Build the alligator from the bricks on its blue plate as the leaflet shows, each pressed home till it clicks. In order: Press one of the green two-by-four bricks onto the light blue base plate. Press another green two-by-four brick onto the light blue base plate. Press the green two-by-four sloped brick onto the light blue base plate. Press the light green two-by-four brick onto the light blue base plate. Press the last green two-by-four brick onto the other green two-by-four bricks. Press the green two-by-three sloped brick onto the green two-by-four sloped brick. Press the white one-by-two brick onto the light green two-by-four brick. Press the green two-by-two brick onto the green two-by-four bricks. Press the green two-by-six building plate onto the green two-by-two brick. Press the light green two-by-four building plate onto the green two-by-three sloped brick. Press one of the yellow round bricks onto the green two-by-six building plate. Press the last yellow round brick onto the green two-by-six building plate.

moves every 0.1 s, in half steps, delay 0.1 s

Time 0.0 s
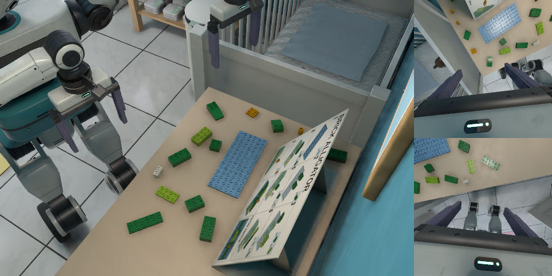C553 R423690396500600500422500437128e361634355 L510681457500600500422500437128e469623519

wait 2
L501502503
L502504505497498501500
L502504507495496502500
L504506508493494502500
L503510510491492501500e496514522
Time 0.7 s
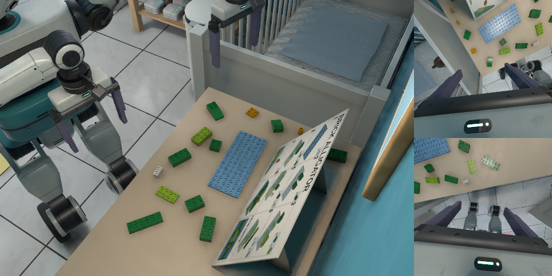C553 R423690396500600500422500437128e361634355 L510682458499600497424497435128e469626521

L502514511490492503500e495518526
L503514510488492504500e499526527
L504518508486490503500e498532529
L501524504485490505500e498538529
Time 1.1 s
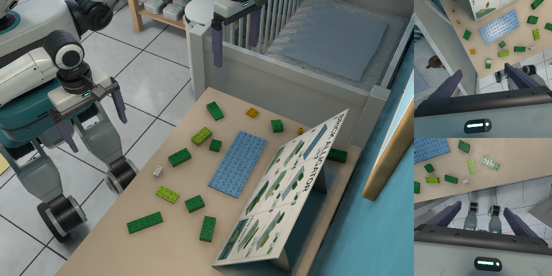C553 R423690396500600500422500437128e361634355 L511685460497599488428490431128e468631528

L498526499485492507500e501544528
L496528492482492508500e503550527
L493532483480492508500e505554523
L488534474480494510500e504556518
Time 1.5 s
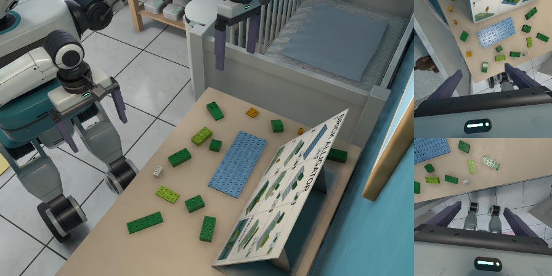C553 R423690396500600500422500437128e361634355 L511690460493597477433478429128e468639532

L485532465479496512500e510560508
L482530455481498512500e512564502
L476528449481500510500e514562497
L471526445483502511500e514556490
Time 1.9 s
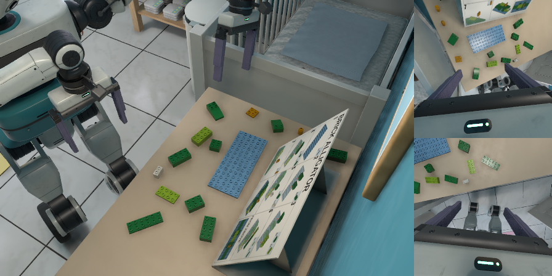C553 R423690396500600500422500437128e361634355 L507698450485590460439460432128e471656534

L470522442485504512500e517550483
Re498498499 L467522444489506513500e517542476
L466518445492508512500e521534471
L465514445495510509500e520526469
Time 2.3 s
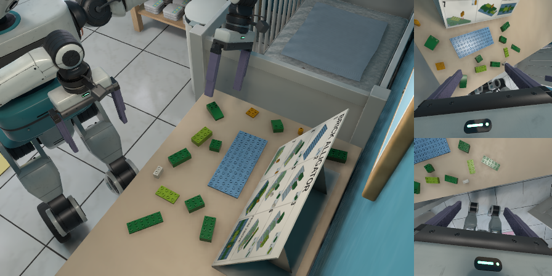C553 R423690396500600500422500437128e361634355 L500703439477585452441449438128e474664531

L463514449497510508500e518522468
L463510450500512506500e519514464
L462508452502514505500e521506461
L462504452503514503500e521496459
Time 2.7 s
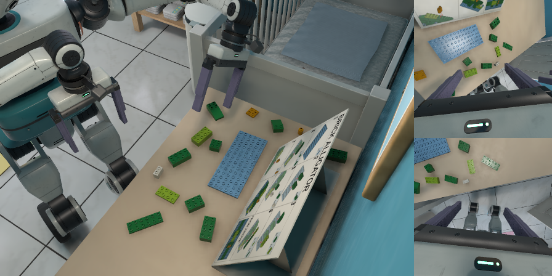C553 R423690396500600500422500437128e361634355 L491706426467582454438444445128e479669520

L463502455504512501500e519492458
L464500457504512499500e517490457
L465500462508514496500e517478457
L469498468509514493500e516472457
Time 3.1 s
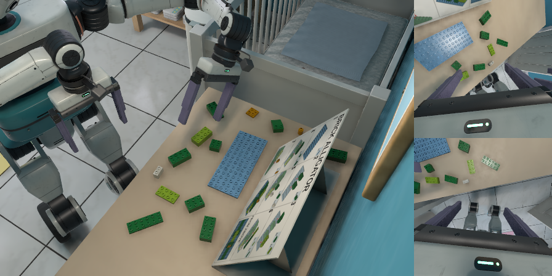C553 R423690396500600500422500437128e361634355 L482706416462584461433446449128e484666510

Re500498500 L475494474510512491500e512470460
Re500498500 L481496481510510491500e509464463
L490496486512508490500e506458466
L498494493513506488500e502452471
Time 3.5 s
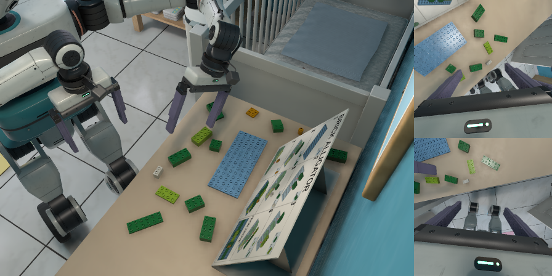C553 R423690396500600500422500437128e361634355 L478705411465589471425455452128e486658502

L504494501514504486500e500454477
L510492508514502486500e497456484
L514492509514500486500e495454485
L519492513514498486500e493458489
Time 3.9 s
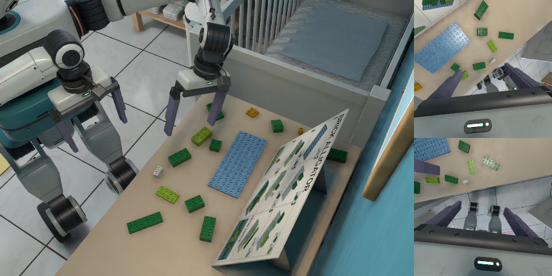C553 R423690396500600500422500437128e361634355 L479704412475595482420469449128e485648497

L524490517514496486500e491458495
L527488520512496485500e489456496
L526486522511496487500e488460498
L524486521511494487500e488464498
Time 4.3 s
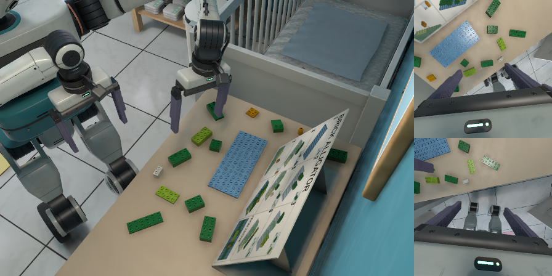C553 R423690396500600500422500437128e361634355 L484701416486599490418483445128e483639496

L524486521508494488500e489468502
L525486520508494490500e489470502
L521486518507494492500e489474500
L517488517505494491500e490478503
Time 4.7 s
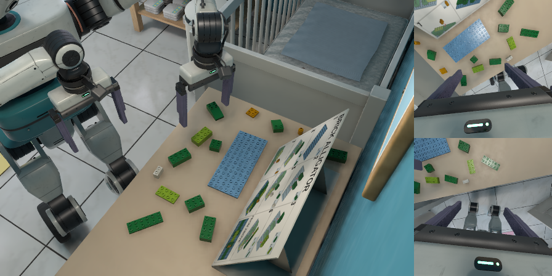C553 R423690396500600500422500437128e361634355 L489699420494600496420492441128e481633497

L516490514505496493500e490480503
L513492511504498495500e494486500
L510494508503498497500e496492501
L506496506501498496500
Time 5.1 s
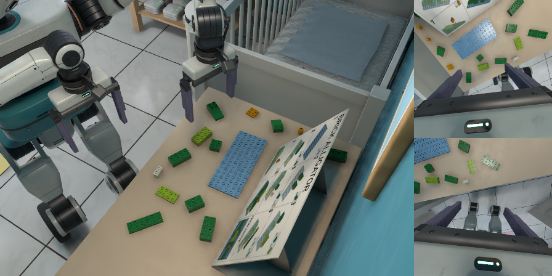C553 R423690396500600500422500437128e361634355 L493696423499600499422499438128e479629497

hold
hold
hold
B500500501
B500500507
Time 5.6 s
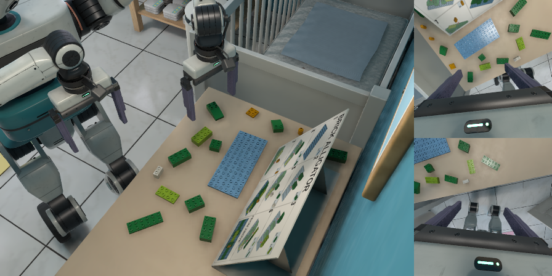C553 R423690396500600500422500437128e361634355 L493696424500600500422500437128e479629498

B500500518
B500500529
R501500503 B500500539
L499500502 B500500549
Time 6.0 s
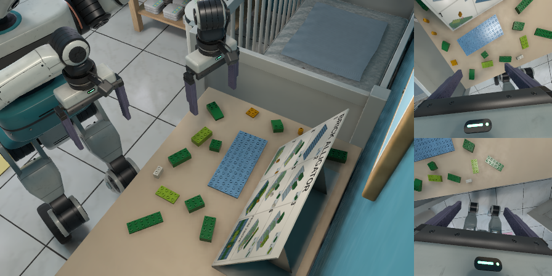C553 R427690401500600500427500432128e370634356 L495696433500600500427500432128e475629508

B500500557
L501500503 B500500564
B500500569
B500500573
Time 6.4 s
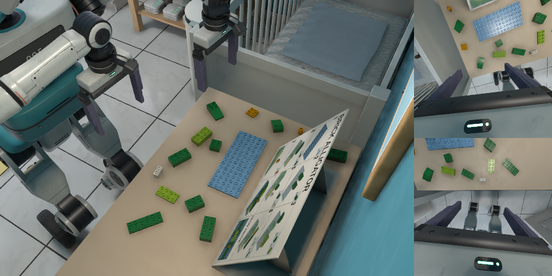C553 R437690415500600500441500420128e390634361 L498696460500600500440500420128e463629531

B500500575
B500500576
B500500575
B500500573
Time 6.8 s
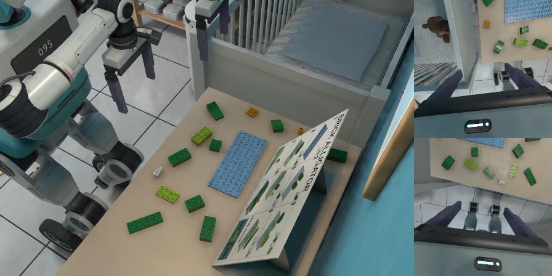C553 R444690433500600500458500409128e407634369 L495696489501600500458500409128e449629549

B500500568
B500500562
R500500500 B500500555
B500500547
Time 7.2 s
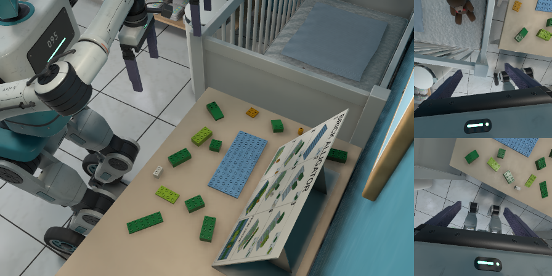C553 R448690455500600500481500402128e428634385 L484696521501600500480500402128e423629570

B500500537
L501500498 B500500527
R501500498 B500500517
L501500496 B501500506
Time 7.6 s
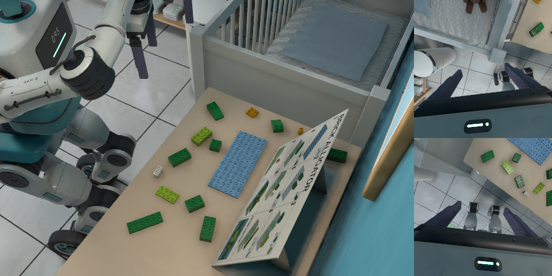C553 R448690465500600500491500400128e434634392 L477696534501600500491500400128e413629575

R501500498 L501500498 B508500500
B521500499
B534500500
B545500500
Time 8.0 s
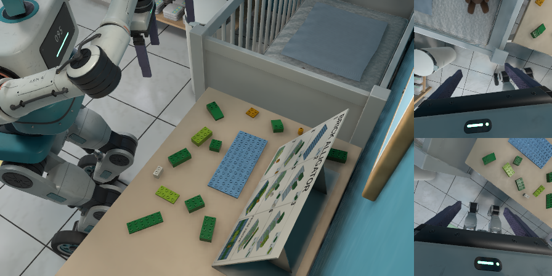C553 R454690464500600500492500400128e443634391 L482695534501600500491500400128e421629574

B554500500
B559500500
L502502501499500502500 B560500500
L500500500 B557500500
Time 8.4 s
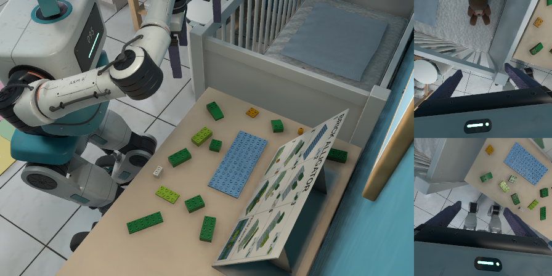C553 R478690462500600500492500400128e468634389 L507696532500600500491500400128e447629572

B552500500
B545500500
B534500500
B521500500
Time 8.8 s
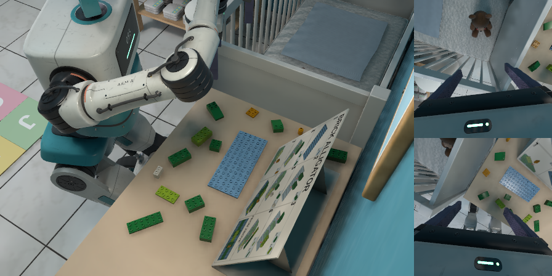C553 R501690460500600500492500400128e488634387 L529696530500600500491500400128e467629570

hold
B500500493
B499500481
R501500498 B500500468
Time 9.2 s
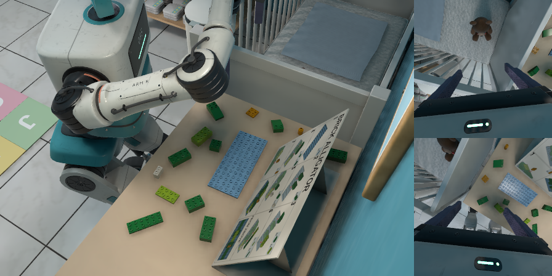C553 R504690459500600500491500400128e490634387 L533696529500600500491500400128e470629570

L503502497 B500500456
B500500446
R499500497 B500500437
L501500498 B500500431
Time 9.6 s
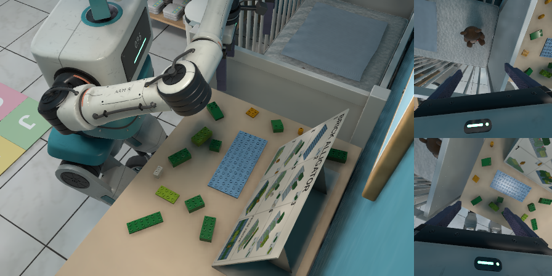C553 R503690445500600500476500403128e476634373 L543696509500600500475500403128e490629557

B499500428
B499500428
B499500430
B500500433
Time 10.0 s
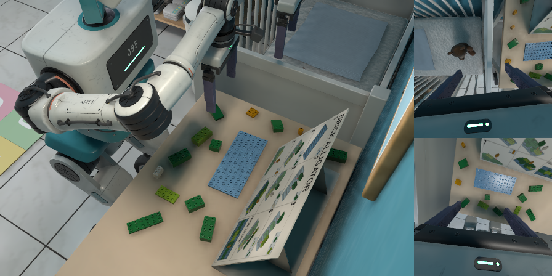C553 R498690424500600500455500411128e456634361 L551696478500600500454500411128e510629537

B500500440
B500500449
B499500459
B499500471
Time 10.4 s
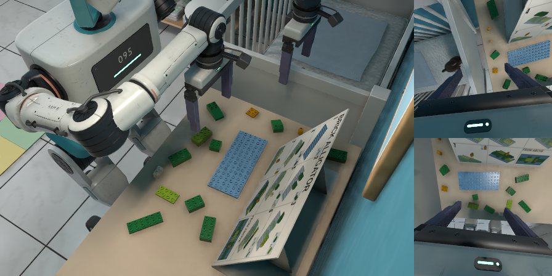C553 R492690411500600500441500419128e443634355 L553696455500600500441500419128e521629523

L501500503 B500500484
R501500503 L501500504
hold
hold
